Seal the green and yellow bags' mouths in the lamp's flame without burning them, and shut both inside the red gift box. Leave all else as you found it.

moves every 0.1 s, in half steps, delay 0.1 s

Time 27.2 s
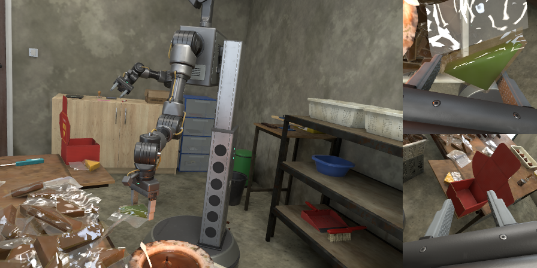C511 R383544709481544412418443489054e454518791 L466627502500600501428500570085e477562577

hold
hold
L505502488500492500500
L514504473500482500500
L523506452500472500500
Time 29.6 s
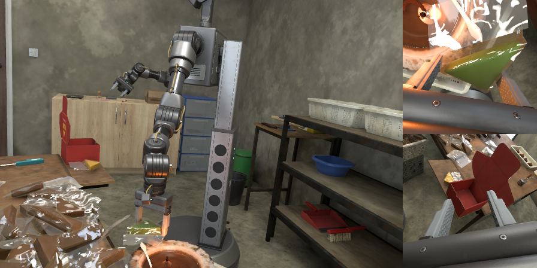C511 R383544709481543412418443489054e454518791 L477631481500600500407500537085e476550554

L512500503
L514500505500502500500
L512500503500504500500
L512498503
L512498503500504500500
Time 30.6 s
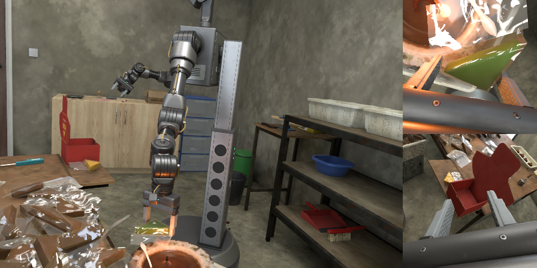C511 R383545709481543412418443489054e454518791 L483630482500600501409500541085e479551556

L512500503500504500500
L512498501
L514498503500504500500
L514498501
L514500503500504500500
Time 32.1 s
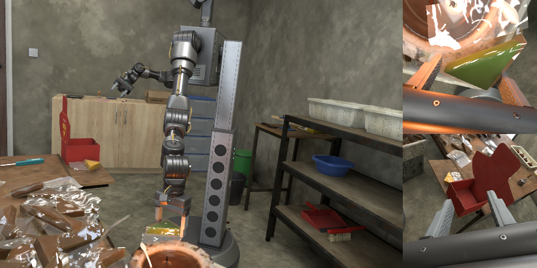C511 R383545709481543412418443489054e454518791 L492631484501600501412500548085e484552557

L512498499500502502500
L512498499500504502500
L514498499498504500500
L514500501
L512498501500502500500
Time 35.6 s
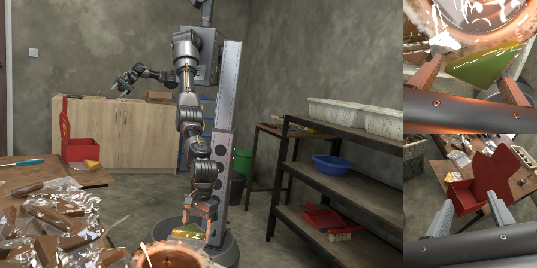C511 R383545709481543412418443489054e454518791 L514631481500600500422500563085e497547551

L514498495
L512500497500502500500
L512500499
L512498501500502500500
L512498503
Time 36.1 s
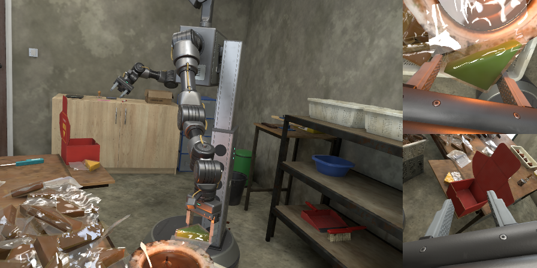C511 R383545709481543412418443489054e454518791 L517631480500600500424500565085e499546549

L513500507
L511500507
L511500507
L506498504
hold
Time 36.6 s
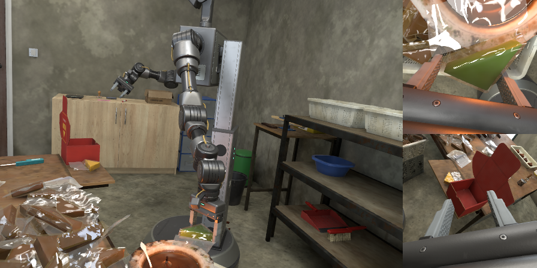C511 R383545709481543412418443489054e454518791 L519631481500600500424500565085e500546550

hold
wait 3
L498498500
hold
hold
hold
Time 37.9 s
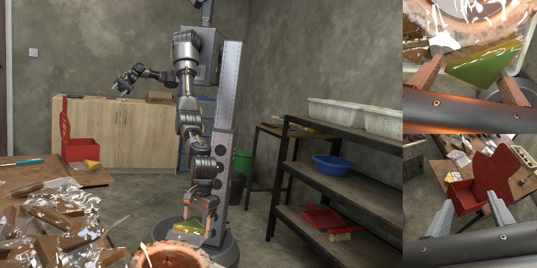C511 R383544709481544412419443489054e454518791 L512629488501600500426500567085e496553559

L407486580500510502500
L407488580500510502500
L405488579500510500500
L405488579500510502500
L405488581500510502500
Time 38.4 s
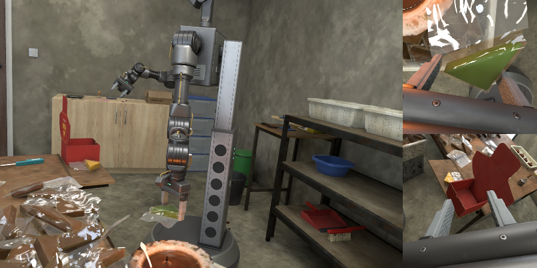C511 R383544709481543412419443489054e454518791 L489626507501600500432501573085e485563583

L405488581500510502500
L407488578500510500500
L407488578500510502500
L407488578500510502500
L407488578500510502500
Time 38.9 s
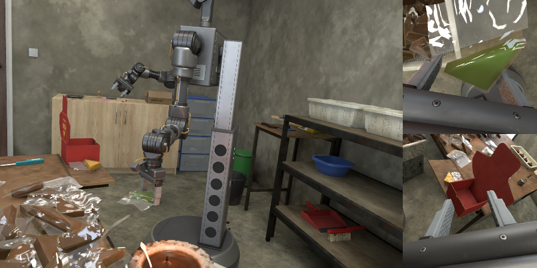C511 R383545709481543412418443489054e454518791 L466623527500600499438501578085e483566602

L407488578500510500500
L409486580500510502500
L411486582500510502500
L413484582500510504500
L414482586500512504500
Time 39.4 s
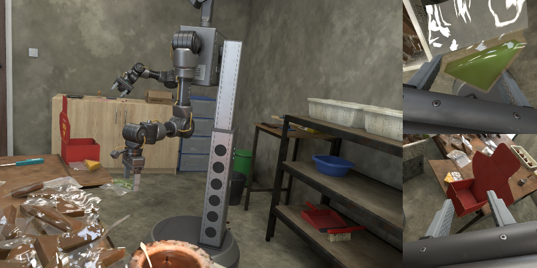C511 R383545709481543412418443489054e454518791 L444620547499600498445501583085e487566611

L418480586500512506500
L420478590502510506500
L422476591503510508500e508498499
L422474593501510508500e506498494
L424472595501512510500e502500494
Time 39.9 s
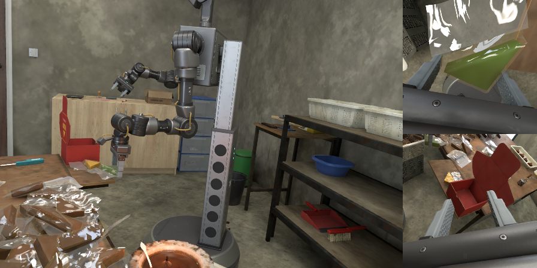C511 R383544709481543412418443489054e454518791 L424615569494600499453498588085e490566613

L428472595501512510500e494502494
L430470597501512512500e489502493
L430468599501510512500e485502489
L432468599501510512500e475502486
L432470599501510510500e465502484
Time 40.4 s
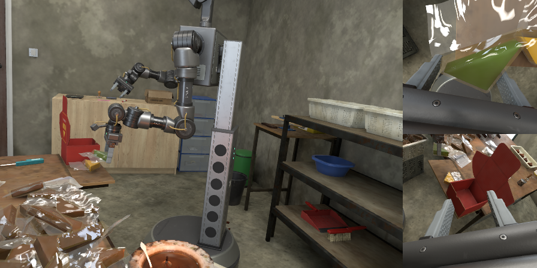C511 R383545709481543412418443489054e454518791 L406608593486599500461494592085e490566610

L432472597501510508500
L430476599500510506500
L428482599500508502500
L428488599500508496500
L428494599501506492500
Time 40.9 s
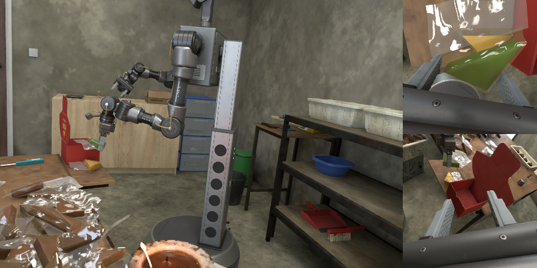C511 R383545709481543412419443489054e454518791 L390602617481598501468493595085e477566606

L428498599501504490500
L430500599501504488500
L430498597499504488500
L432498595499504488500
L438498588499504488500
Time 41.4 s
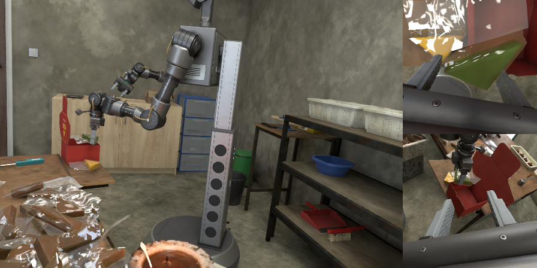C511 R383545709481543412418443489054e454518791 L373602641491600501472496596085e453561614

L451498571501502490500
L465498550502502494500
L482498525
hold
L500498500
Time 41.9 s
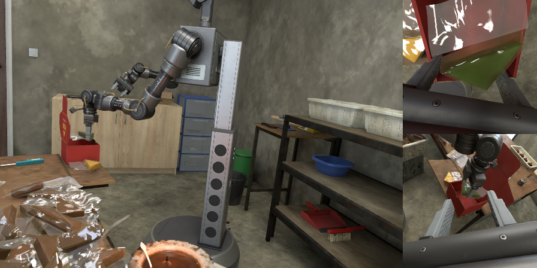C511 R383545709481543412418443489054e454518791 L364602655497600501473498596085e437552625

hold
hold
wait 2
L502500500
hold
hold
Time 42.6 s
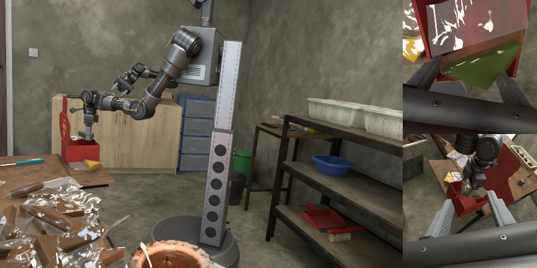C511 R383545709481543412418443489054e454518791 L364602655497600501473498596085e437552625

hold
L498518500500500498500
L496536500498500496500
L496552500498500496500
L496556500498502496500
L498558500
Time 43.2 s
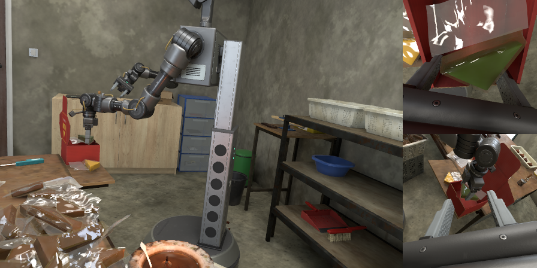C511 R383545709481543412418443489054e454518791 L363609655500600500473500596085e435551626

L498556500
L500558500
L500558500
L500552500
L500544500500500500514
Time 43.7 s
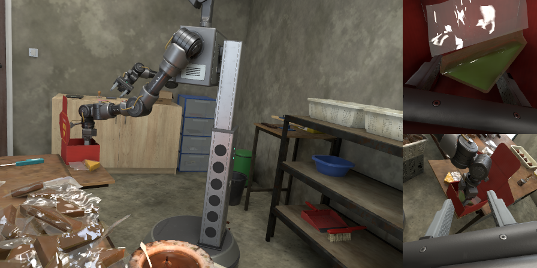C511 R383545709481543412418443489054e454518791 L363622655501600500474500597085e433549627

L500526500
hold
hold
hold
hold
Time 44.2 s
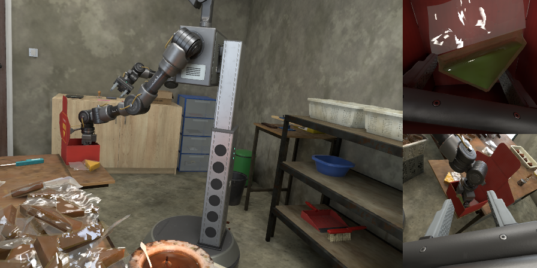C511 R383545709481543412418443489054e454518791 L363628655501600500474500597099e431548628

L500480500
L500458500
L500438502
L500430502
L498422502
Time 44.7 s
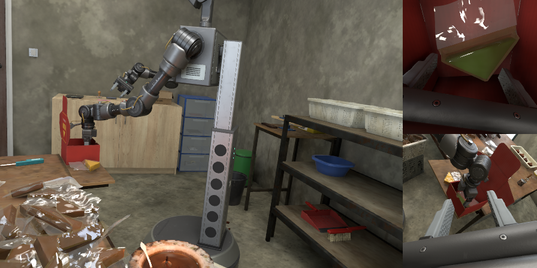C511 R383545709481543412419443489054e454518791 L363618655500600500474500597099e434550627

L502422496500500500503
L514430477500504502500
L527442452500508504505
L543468427500512506500
L552488410501516508503
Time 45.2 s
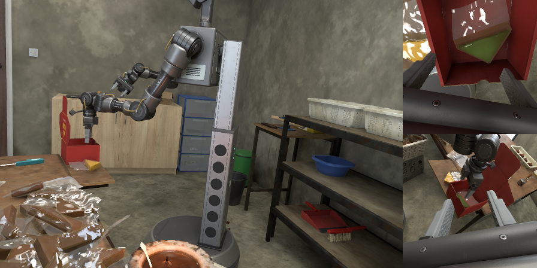C511 R383545709481543412418443489054e454518791 L366603650498600500477499597104e438553623

L559504400499518508500
L559506400499518508500
L558506402499518508500
L552504412499516508503
L541504429498512506500
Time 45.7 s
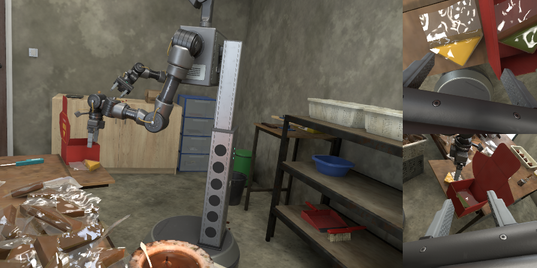C511 R383545709481543412418443489054e454518791 L380603626491600501492498600110e458563612

L529504452500508504500
L514502475
L505500492500502500500
L500500498
hold
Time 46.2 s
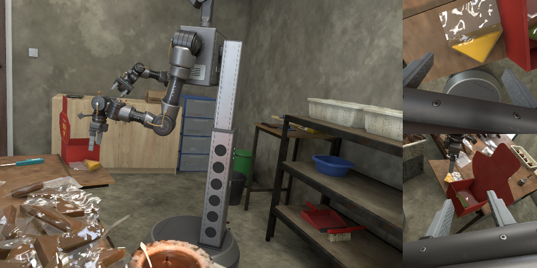C511 R383545709481543412418443489054e454518791 L385604618488599502497498600110e467565610

hold
L502522500498500496500
L502546500497500490500
L504572500499500484500
L504584500499500482500
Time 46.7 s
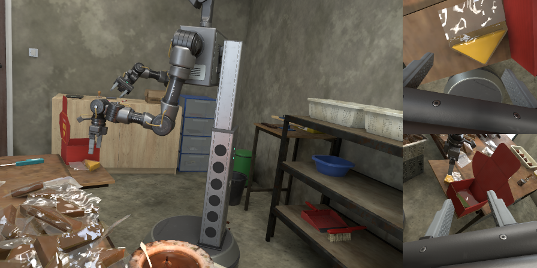C511 R383544709481543412419443489054e454518791 L385609618492600500497499600110e466565609

L504582500499500486500
L502566500
L498552500
L494542500
L486530499
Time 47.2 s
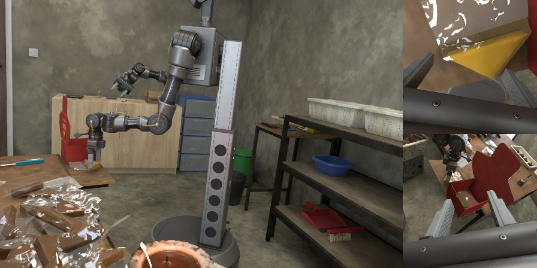C511 R383545709481543412419443489054e454518791 L385626618500600500497500600110e462564609

L482520499500500500500
L486510499
hold
hold
L500498500500500500495
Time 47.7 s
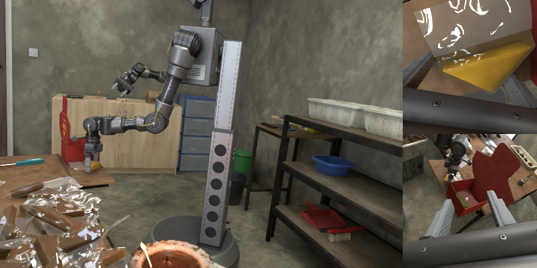C511 R383545709481543412418443489054e454518791 L382630617501600500497500600110e458563609

hold
L500500500500500500495
L500500500500500500495
hold
L500498500500500500495
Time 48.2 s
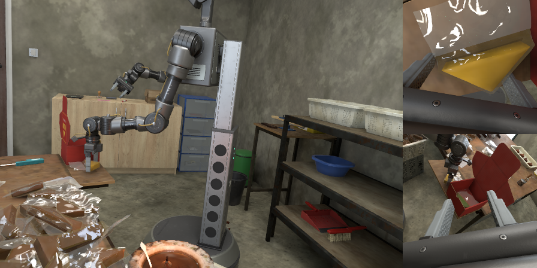C511 R383545709481543412418443489054e454518791 L382630617501600500497500600100e458563609

L500500500500500500495
L500500500
L500500500500500500495
hold
L500500500500500500495
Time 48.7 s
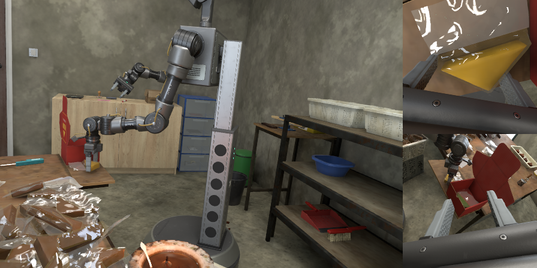C511 R383545709481543412418443489054e454518791 L382630617501600500497500600095e458563609

hold
L500500500500500500495
hold
L500500500500500500495
L500500500500500500504
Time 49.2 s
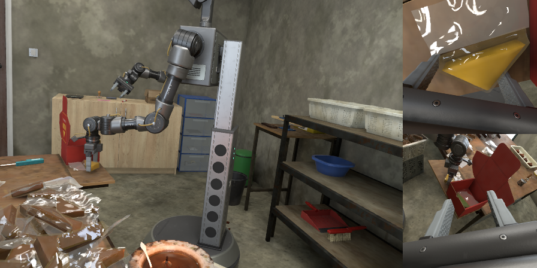C511 R383545709481543412418443489054e454518791 L382630618501600500497500600090e458563609

hold
L500500500500500500504
L502488500
L504468500500500500504
L510448493
L523440478500496502504
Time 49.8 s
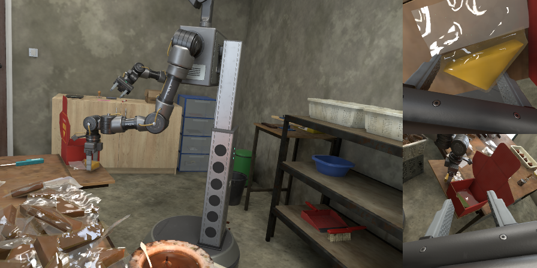C511 R383545709481543412418443489054e454518791 L383628617501600500497500600087e459563609

L541452453498490502500
L559476428498484500504
L570494407498482500500
L576500401498480502500
L577500399496480502504
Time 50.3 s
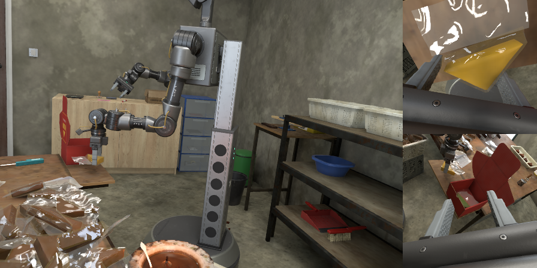C511 R383545709481543412418443489054e454518791 L393619605500600499488501599085e471566606

L576500401496480502500
L576500401496482500500
L576500401496482502500
L576500401496480502500
L574500403496480502500
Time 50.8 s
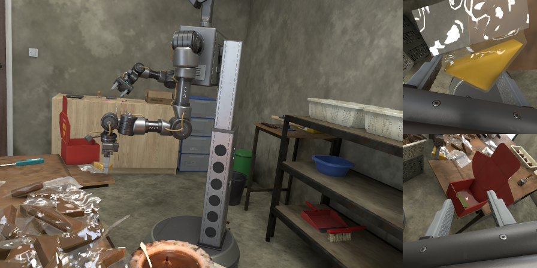C511 R383545709481543412418443489054e454518791 L411619580498600497473503596084e487566606

L576500401496480500500
L574500401496482500500
L575500399496480502500
L574498401496480502500
L576498401496480502500
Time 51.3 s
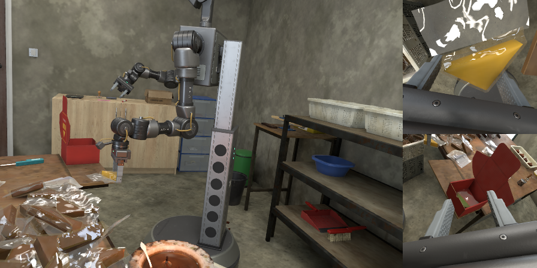C511 R383545709481543412418443489054e454518791 L430619556497600494457504590084e491566610

L574500401498480502500
L574504401498480502500
L570506401500480500500
L569512399502480498500
L567518397506480498500
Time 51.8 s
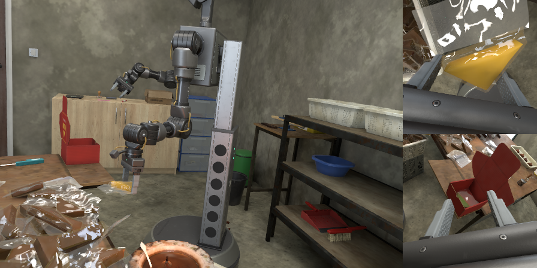C511 R383545709481543412418443489054e454518791 L448619532497600492443504582084e484566607

L564522402508480497500
L560526404510480497500
L551524420508482497500
L538518439506486498500
L524510462504492498500
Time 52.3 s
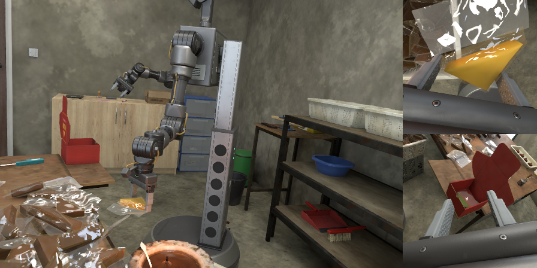C511 R383545709481543412418443489054e454518791 L463625509499600499430501571084e479564586

L511502483
hold
hold
hold
L505502486500492500500
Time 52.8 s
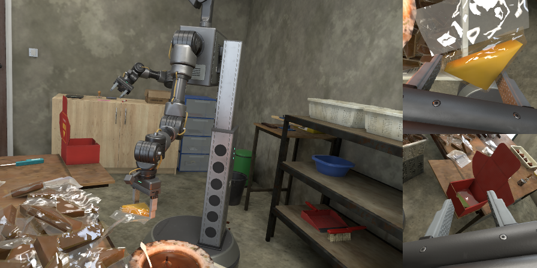C511 R383545709481543412418443489054e454518791 L466626504501600500428500569084e479563580

L512506469500484500500
L520508447500474500500
L528512434500466500500
L531512426500462500500
L529512430500462500500
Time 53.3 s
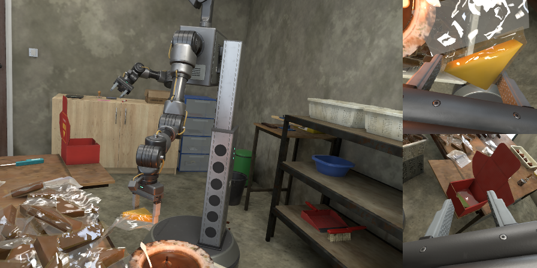C511 R383545709481543412418443489054e454518791 L470628495501600501418500557084e479559571

L522508442498470500500
L515504459498478500500
L509502479
L503498492500496500500
hold
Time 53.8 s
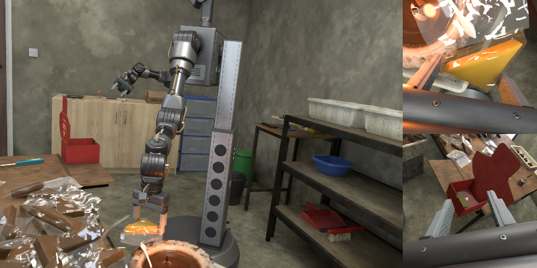C511 R383545709481543412418443489054e454518791 L475631483500600500407500537084e478552557

hold
L500500502
hold
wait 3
L502500500
L506500498
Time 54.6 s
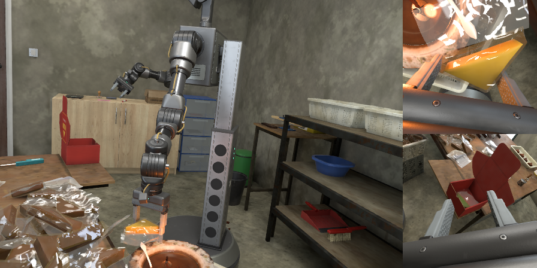C511 R383545709481543412418443489054e454518791 L475631483500600501407500537084e478552557

L510500495
L512498493
L512498493
L512498495
L512498499500502500500
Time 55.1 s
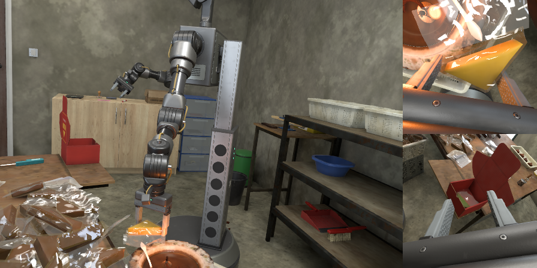C511 R383545709481543412418443489054e454518791 L477631482500600501407500537084e479551555

L514498501
L514498503500504500500
L514498503
L512500503
L512500503500502500500
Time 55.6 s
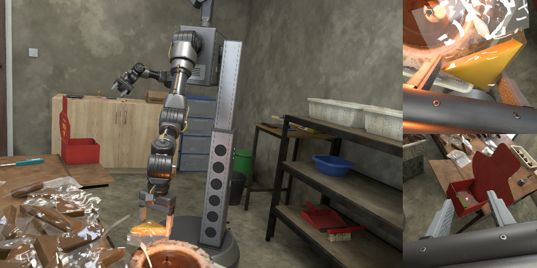C511 R383545709481543412418443489054e454518791 L480631482500600501408500538084e481551556

L512500503500504500500
L512498503
L512498503500504500500
L512498503
L512498503500504500500
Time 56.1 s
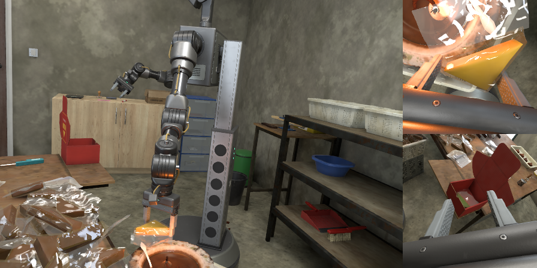C511 R383545709481543412418443489054e454518791 L483631483501600501409500541084e482552556

L512500501
L514500501
L514498501498502500500
L514498501498504500500
L512498503500504500500
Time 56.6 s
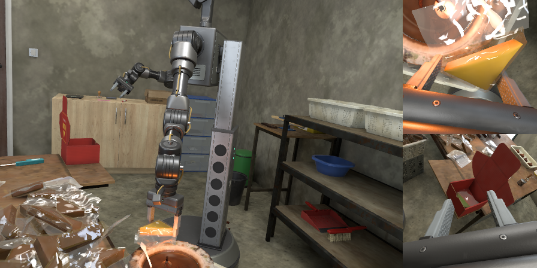C511 R383545709481543412418443489054e454518791 L486631483501600500410500543084e484552557

L512500503500504500500
L512500503
L514500501500502500500
L512498501500504502500
L512498501
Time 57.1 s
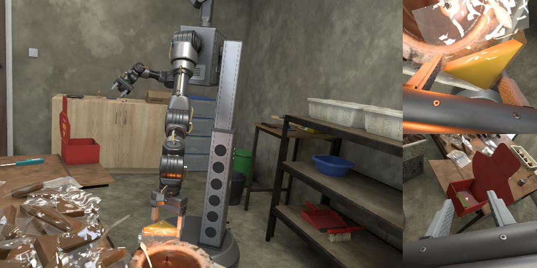C511 R383545709481543412418443489054e454518791 L489631484501600500411501545084e485553558

L512498501500504500500
L514498501
L514500501500502500500
L514500501500502500500
L512498499500504500500
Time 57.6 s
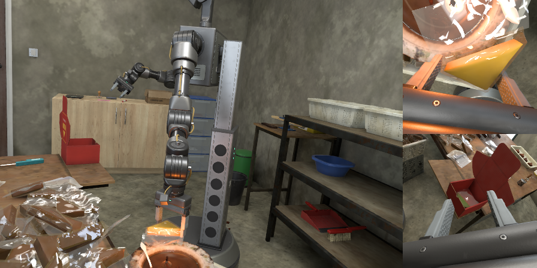C511 R383545709481543412418443489054e454518791 L493631484500600500412500548084e487553558

L512498499
L512498501500504500500
L512498501
L512500501500502500500
L514500499500502500500
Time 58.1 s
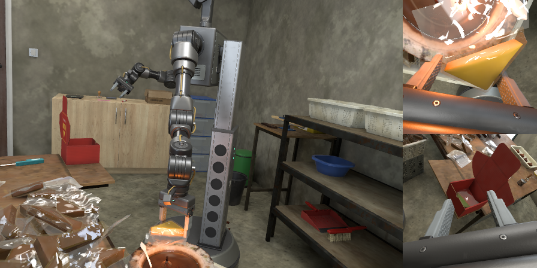C511 R383545709481543412418443489054e454518791 L496631484501600500413500550084e489553558

L514498499500504500500
L514498499
L512498499500504500500
L512500499
L512498499500504500500
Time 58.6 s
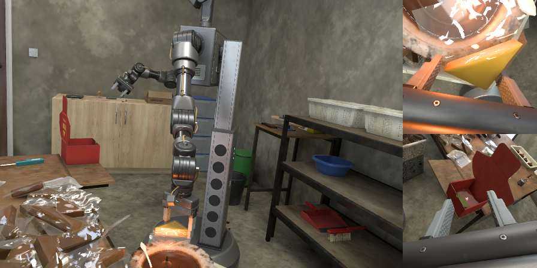C511 R383545709481543412418443489054e454518791 L499631484501600500415500552084e490552557

L514498499
L514498499
L512500499500502500500
L512500499500504500500
L512498499
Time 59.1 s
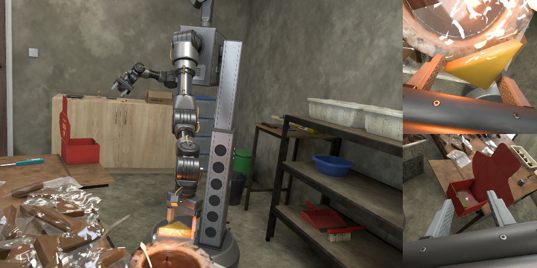C511 R383545709481543412418443489054e454518791 L502631483501600501416500554084e492552556

L514498499500504500500
L514498499
L514500499500504502500
L512498497
L512498497500502500500
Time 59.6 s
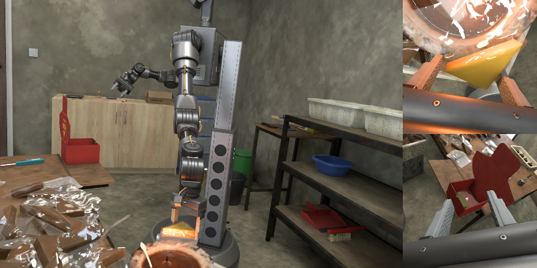C511 R383545709481543412418443489054e454518791 L505631483500600501418500557084e494551555

L512498497500502500500
L512500499500504500500
L514498499
L514498497500504500500
L512498497
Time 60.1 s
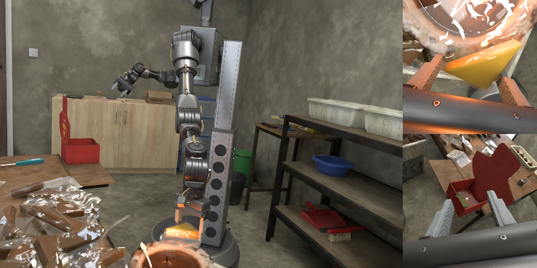C511 R383545709481543412418443489054e454518791 L508631482500600501419500559084e496550554

L512500497500502500500
L512500497500502500500
L514498497498504500500
L514498497
L514500499500504500500
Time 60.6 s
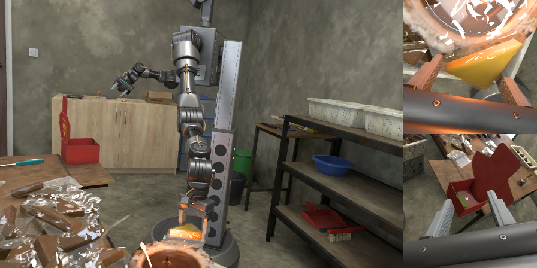C511 R383545709481543412418443489054e454518791 L511631482500600500421500561084e497549553

L512498497
L512498497500502500500
L512498497500502500500
L512500497
L512498497500504500500
